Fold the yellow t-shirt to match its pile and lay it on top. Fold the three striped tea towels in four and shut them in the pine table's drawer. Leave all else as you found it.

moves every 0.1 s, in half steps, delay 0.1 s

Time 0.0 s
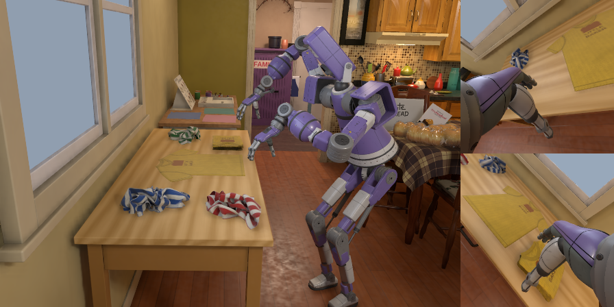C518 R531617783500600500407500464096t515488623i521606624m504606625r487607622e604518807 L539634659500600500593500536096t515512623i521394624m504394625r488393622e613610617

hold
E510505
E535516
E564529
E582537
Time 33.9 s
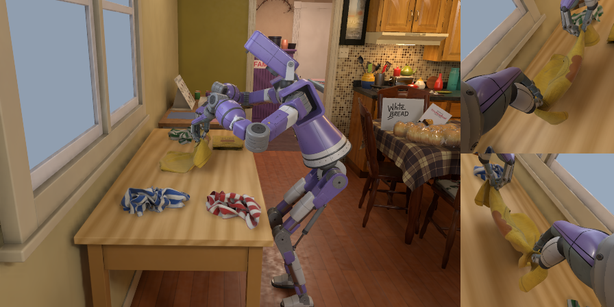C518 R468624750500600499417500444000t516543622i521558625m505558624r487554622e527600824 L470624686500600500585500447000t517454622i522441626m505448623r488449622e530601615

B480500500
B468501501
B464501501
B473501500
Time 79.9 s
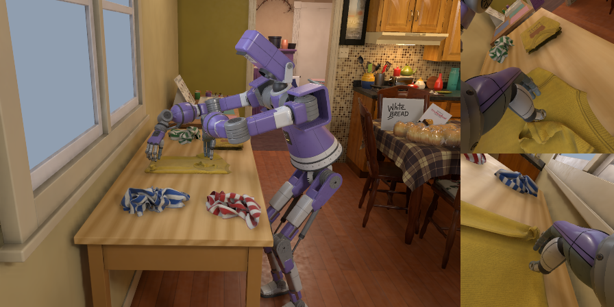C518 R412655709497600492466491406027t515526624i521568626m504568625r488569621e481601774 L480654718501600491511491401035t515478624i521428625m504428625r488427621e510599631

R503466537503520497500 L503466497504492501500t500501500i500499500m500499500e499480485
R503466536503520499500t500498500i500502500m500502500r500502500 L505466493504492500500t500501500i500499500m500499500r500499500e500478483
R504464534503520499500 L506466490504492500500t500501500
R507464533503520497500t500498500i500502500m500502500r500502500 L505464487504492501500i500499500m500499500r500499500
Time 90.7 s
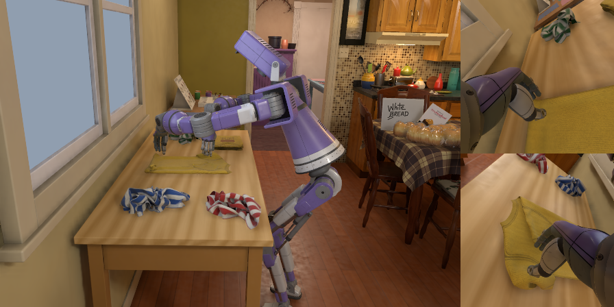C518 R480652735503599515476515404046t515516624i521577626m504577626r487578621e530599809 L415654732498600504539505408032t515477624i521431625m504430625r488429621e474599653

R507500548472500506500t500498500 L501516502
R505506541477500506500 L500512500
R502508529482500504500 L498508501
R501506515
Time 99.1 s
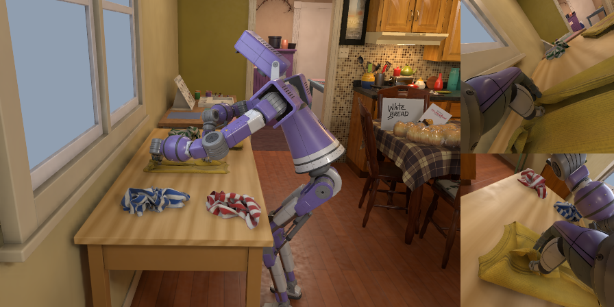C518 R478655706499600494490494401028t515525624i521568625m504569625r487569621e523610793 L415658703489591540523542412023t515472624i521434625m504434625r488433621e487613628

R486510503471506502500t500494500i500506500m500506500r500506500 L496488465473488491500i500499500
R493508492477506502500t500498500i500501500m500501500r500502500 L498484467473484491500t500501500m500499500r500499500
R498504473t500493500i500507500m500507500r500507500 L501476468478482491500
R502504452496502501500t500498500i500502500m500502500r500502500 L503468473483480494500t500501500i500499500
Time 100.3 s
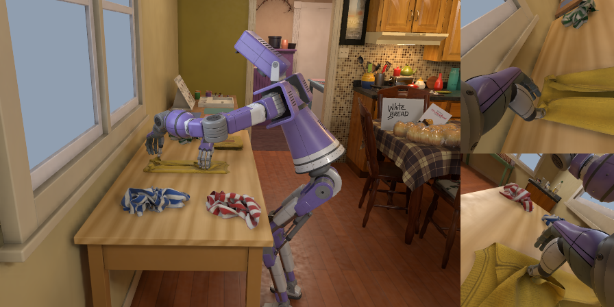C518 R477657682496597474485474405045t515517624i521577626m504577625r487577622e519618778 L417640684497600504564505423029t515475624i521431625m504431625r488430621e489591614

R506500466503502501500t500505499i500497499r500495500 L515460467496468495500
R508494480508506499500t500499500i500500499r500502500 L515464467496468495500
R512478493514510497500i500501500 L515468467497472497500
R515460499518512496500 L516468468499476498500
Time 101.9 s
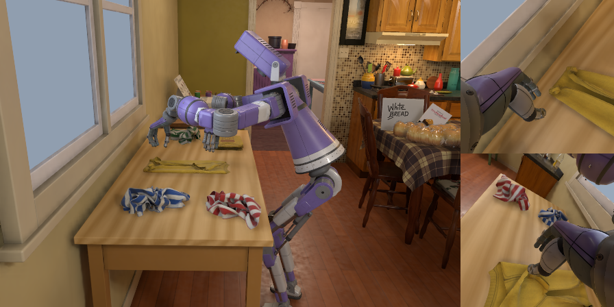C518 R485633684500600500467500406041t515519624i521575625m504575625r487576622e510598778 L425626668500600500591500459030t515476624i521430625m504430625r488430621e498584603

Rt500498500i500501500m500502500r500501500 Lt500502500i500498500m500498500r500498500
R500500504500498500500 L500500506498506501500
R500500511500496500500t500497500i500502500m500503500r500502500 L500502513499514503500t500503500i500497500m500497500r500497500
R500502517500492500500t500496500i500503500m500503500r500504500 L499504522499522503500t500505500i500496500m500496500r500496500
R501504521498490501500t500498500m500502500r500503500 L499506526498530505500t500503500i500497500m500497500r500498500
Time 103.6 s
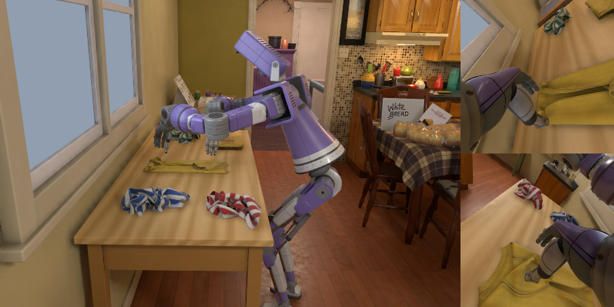C518 R485641697499600499489499401074t515502625i521592625m504592626r487592622e516603788 L424637689488599498540503408066t515494624i521413625m504413625r487412622e489591614

R502520512500492500500t501493500i500507500m500508500r500508500 L497528533498528505500t500507500i500493500m500493500r500493500
R502520512500494500500t501497500i500503500m500503500r500503500 L495528532497524503500t500502500i500498500m500498500r500498500
R502522510500496500500t500493500i500506500m500508500r500508500 L492532531497522503500t500507500i500493500m500493500r500493500
R502526510500496500500t500497500m500503500r500503500 L492536531497522503500t500502500i500498500m500498500r500498500
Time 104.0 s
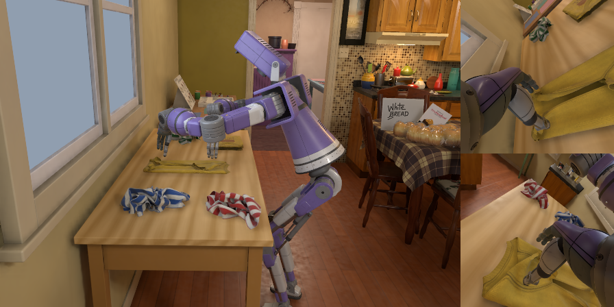C518 R486645700500600500495500400088t515496625i521598626m504598626r488599622e518606790 L424644697485599499518502402077t515499624i521407626m504407625r487407622e484596622

R500536506500496500500t500493499i500507499m500507500r500507500e508510504 L493544522497520503500t500507500i500493500m500493500r500493500
R500544504500496500500t500495499 L496552512496518501500t501510499i499492499m500489500r500489500
R501546502 L498554505498514501500i500492499
R500542500 L498548501498508501500i500495499
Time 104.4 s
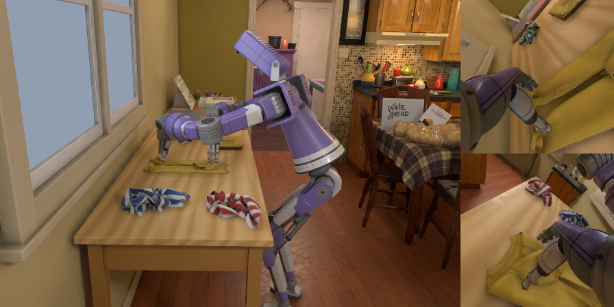C518 R486653702500600500498500400096t515489623i521604625m504605626r488606622e520609790 L422653701483599499504500400096t515509624i521397625m503397626r487396622e482600628

R500528500 L499530498e500506504
hold
hold
hold
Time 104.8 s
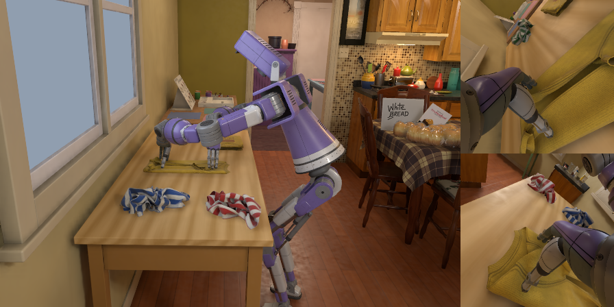C518 R486658702500600500498500400096t515488623i521604625m504606626r488606622e521611790 L422658701483598499502500400096t516512623i521395624m503394626r487393622e482601628

R500500500
R500506500
R500512500
R500516500
R499516498
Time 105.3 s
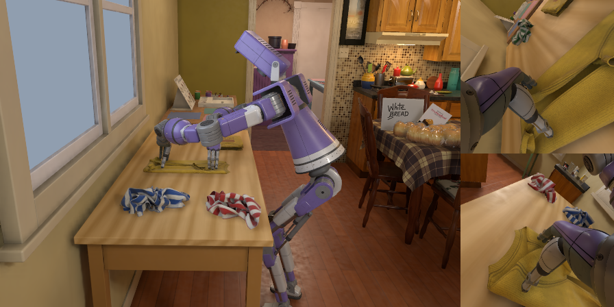C518 R486659702500600500498500400096t515488623i521604625m504606626r488606622e521611789 L422658701483598499502500400096t516512623i521395624m503394626r487393622e482601628

R499514498
R500510500
R500506500
R500506500
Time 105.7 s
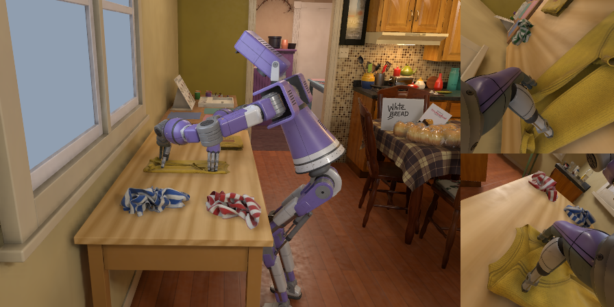C518 R486662702500600500498500400096t515488623i521604625m504606626r488606622e522613789 L422658701483598499502500400096t516512623i521395624m503394626r487393622e482601628

R500506500m500501499
hold
Ri500502499
R500504500i500503499
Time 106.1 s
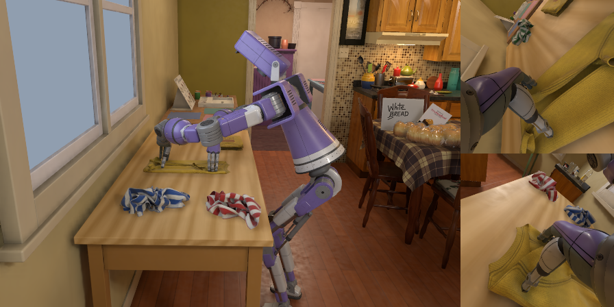C518 R486662701499600499498499400096t515487623i521604625m504606625r488607622e522613789 L422658701483598499502500400096t516512623i521395624m503394626r487393622e482601628

hold
hold
Ri499502499m500501501
hold
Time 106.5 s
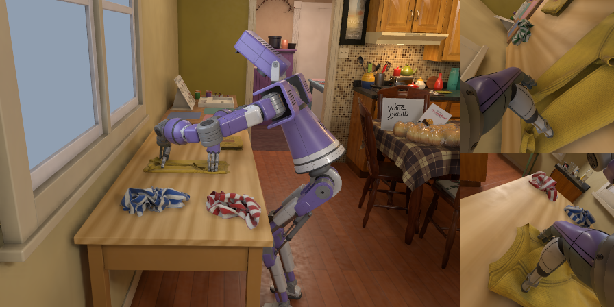C518 R486662701499600499498499400096t515487623i521606624m504607625r488607622e522613789 L422658701483598499502500400096t516512623i521395624m503394626r487393622e482601628

Rt501501501m500500501
Ri500502499
hold
Ri501503499 L494504500
Rt500501500 L487510500500502500500
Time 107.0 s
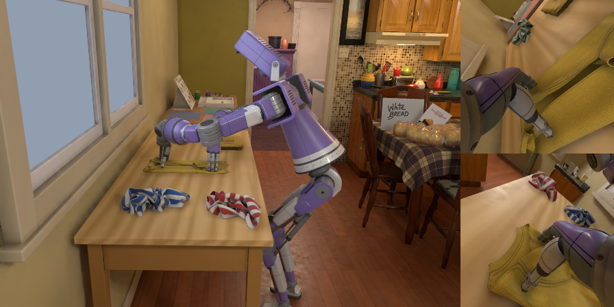C518 R486662701499600499498499400096t515487623i521604625m504606625r488607622e522613789 L422659701483598499502500400096t516512623i521395624m503394626r487393622e482601629

Ri501504498 L472514500501502502500
Ri500502499 L459512498501500504500
Rt500501501i499500500 L451506499500500506500
Ri500501500 L449502500499500509500
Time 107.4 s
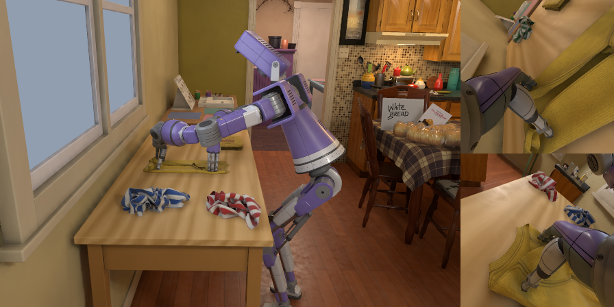C518 R486662701499600499498499400096t515487623i521605625m504606625r488607622e522613789 L415661701481598500501500400096t516512623i521395624m503394625r487393622e480603634

L448502498500500511500
L448502498501500515500
L446500499500500517500
L447502501498500518500
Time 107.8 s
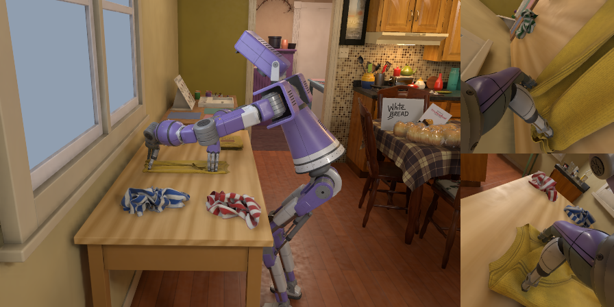C518 R486662701499600499498499400096t515488623i521606624m504606625r488607622e522613789 L404661701472596500501501400096t516512623i522395624m504393625r487393622e478603641

L452500498500498517500t499501500
L461500498501496519500i499500500
L476488494503492514500t499500500
L496470489505486502500e505484466
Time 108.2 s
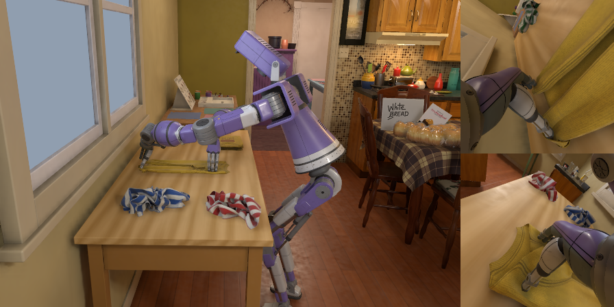C518 R486662701499600499498499400096t515488623i521606624m504607625r488607622e522613789 L395660700461592500504501400096t516513623i521395624m504393625r487393622e477604644

L511456483505484496500
L516452481506486493500t499499500i500501500m500501500r500501500
L519454482506486493500t500496501i500502501r500506500
L521456482505484492500t500491502i500505501m500503500r500506500
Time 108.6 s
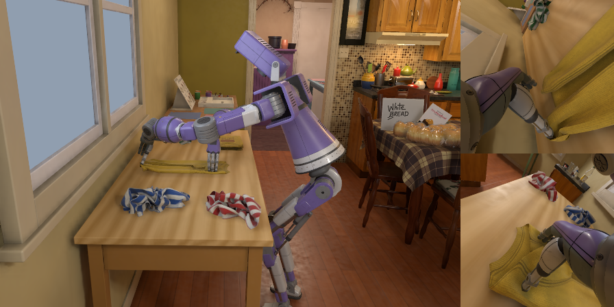C518 R486662701499600499498499400096t515488623i521606624m504607625r488607622e522613789 L398652697464593500513505401096t515511623i521395625m504394625r487394622e478600637

L525460482505480492500t500496501m500505500r500504500
L529462481507478489500
L534464481506478487500t500497500i500504500m500505500r500504500
Rm500500499 L535466480506478487500i500504500m500505500
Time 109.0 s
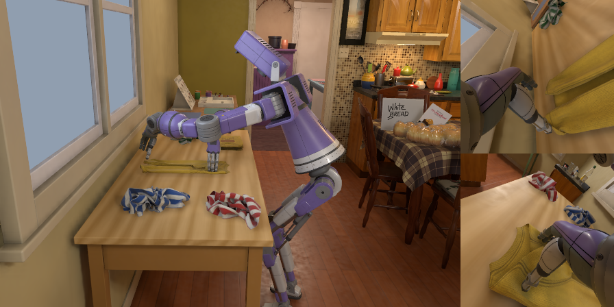C518 R486662701499600499498499400096t515488623i521606624m504607625r488607622e522613789 L404643693471596499530507405091t515506625i521401625m504399625r488400622e482595626

Rt501501500 L536468482506478487500t500496500i500505500m500505500r500504500
L538472482505478490500t500496500i500504500m500505500r500505500
Rm500499500 L541474483505480490500t500496500i500504500m500505500
Rt501502500m500499501 L543476484505480490500t500496500i500504500m500505500r500505500
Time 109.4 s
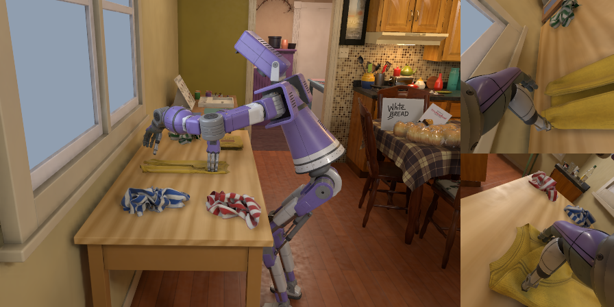C518 R486662701499600499498499400096t515488623i521606624m504607624r488607622e522613789 L412637689478597498543508410080t515501625i521406625m504405625r488405622e485592619

L543478484504480488500t500496500i500504500m500505500r500505500e523478466
L545480483505480490500t500496500i501505500m500505500r500505500
Rt500502501 L545482483505482490500t500492500i501504500m500505500r500505500
Rt500502501 L548486484505482490500t500496500i500505500m500505500r500505500
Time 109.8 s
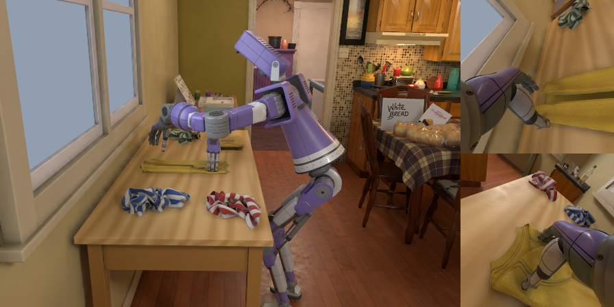C518 R486662701499600499498499400096t516489623i521606624m504607625r488607622e522613789 L421633686485599499556507417070t515496625i521412625m504411625r488411622e490588612

Rt500503501m500499501 L542490487505484490500t500497500i500505500m500505500r500505500
L533494490504488492500t500497500i500505500m500505500r500505500
L519496495i500504500m500505500r500504500
Rt500501500 L507498497499496498500t499497500i500503500
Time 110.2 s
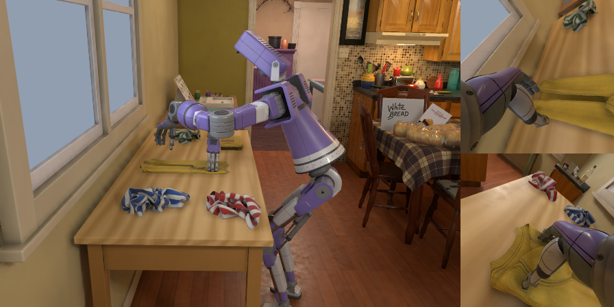C518 R486662701499600499498499400096t515491623i521606624m504607625r488607622e522613789 L430631683491600500564506424057t516490625i521418625m504418625r488418622e495586606

Lt499497500
Lt500496500i500503500m500501500
Lt500499500i500501500
Lt500499500i500499500
Li500499500
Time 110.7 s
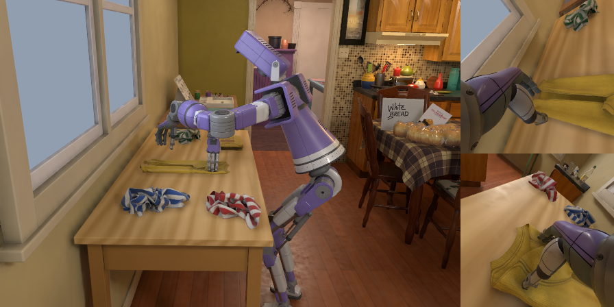C518 R486662701499600499498499400096t516491623i521606624m504606625r488607622e522613789 L430630683491600500565505424052t515487625i521420625m504420625r488419622e495586606

Rt501501500
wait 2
Rt500501500
hold
B499500500
B497499500
B496498500
Rm501499500 B494498500
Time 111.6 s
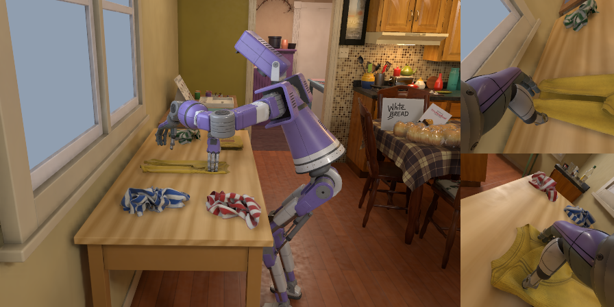C518 R487662701499600499498499400096t515491623i521606624m503607625r488607622e523613789 L431631683491600500565505424052t515487625i521420625m504420625r488419622e496586606

B493497500
B493497500
B492497500
B491497500
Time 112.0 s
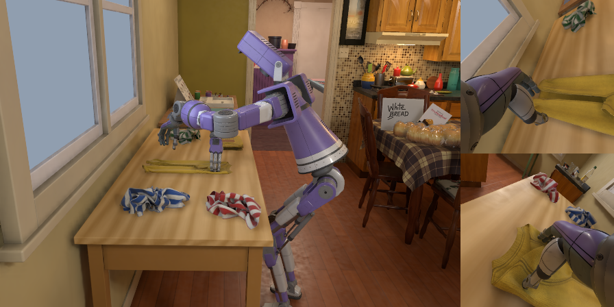C518 R490662702499600499498499400096t515491623i521606624m504607625r488607622e526613789 L434631683491600500565505424052t515487625i521420625m504420625r488419622e499586606

B490496500
B490496500
Rm501498501 B490496500
B490496500
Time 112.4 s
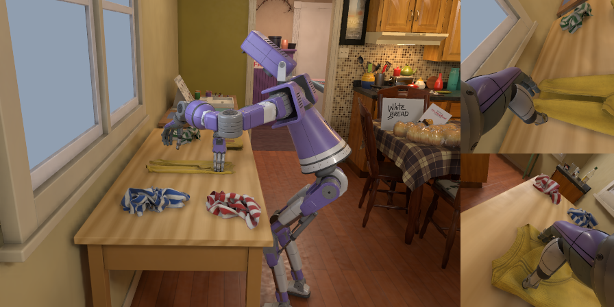C518 R494662702499600499498499400096t515491623i521606624m504607625r488607622e530613789 L438630683491600500565505424052t515487625i521420625m504420625r488419622e504586606

B490496500
Rt501501500 B490496500
Rm502498500 B491496500
B492497500
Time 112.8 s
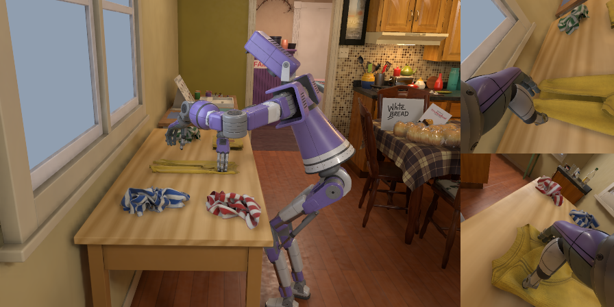C518 R498662702499600499498499400096t515492623i521606624m504606625r488607622e534613789 L442631683491600500565506424052t515487625i521420625m504420625r488419622e507586606

Rt501500500 B493497500
B493498500
R503504501 B495498501
Rm500499501 B496499501
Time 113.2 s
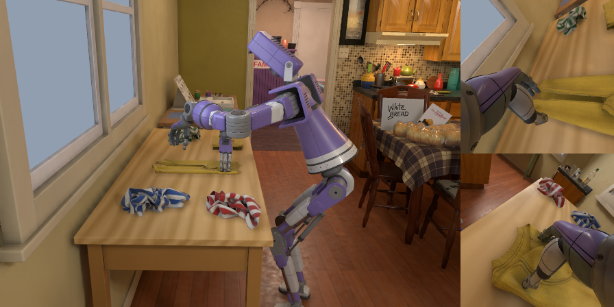C518 R501662702499600499498499400096t515492623i521606624m505606625r488607622e537613789 L445631683491600500565505424052t515487625i521420625m504420625r488419622e510586607

hold
B498499499
B492497500
B479492500
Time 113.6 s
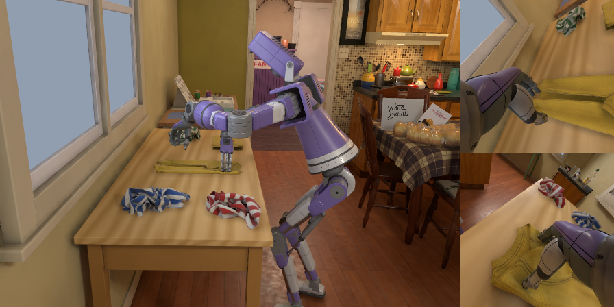C518 R503662702499600499498499400096t516492623i521606624m504606625r488607622e539613789 L447631683491600500565505424052t515487625i521420625m504420625r488419622e513586606

L504498500 B464486500
B453481500
B450480500
B453482501
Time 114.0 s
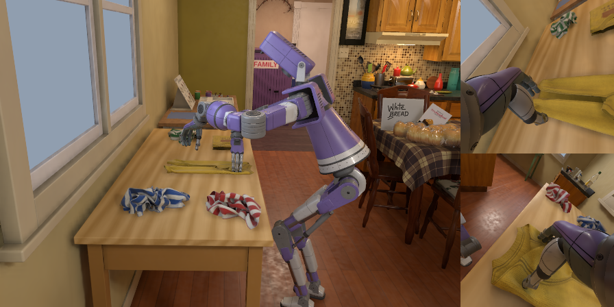C518 R522662702499600499498499400096t516491623i521606624m504606625r488607622e557613790 L466631684491600500565505424052t515487625i521420625m504420625r488419622e531586607

B465487500
Rm501499500 B480492500
hold
hold
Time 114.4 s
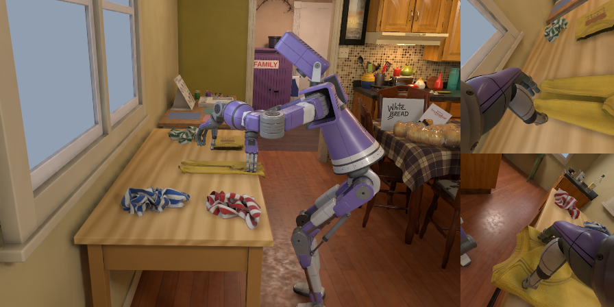C518 R533662702499600499498499400096t516492623i521606624m504606625r488607622e568613790 L477630684491600500565506425052t515487625i521420625m504420625r488419622e542586607

hold
hold
Rm499499501
Rm499499501
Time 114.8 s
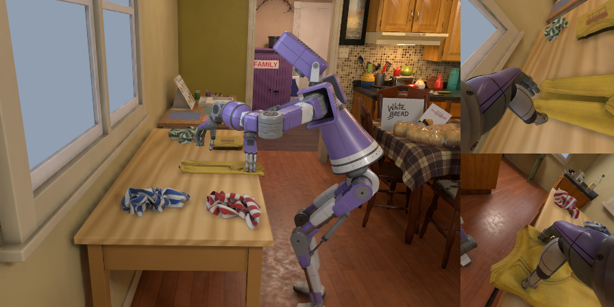C518 R532662702499600499498499400096t516492623i521606624m505607625r488607622e567613790 L476631684491600500565506425052t515487625i521420625m504420625r488419622e541586607

Rm499499501
hold
hold
R500500500500500500500t499501500m499499500
Rm499499500
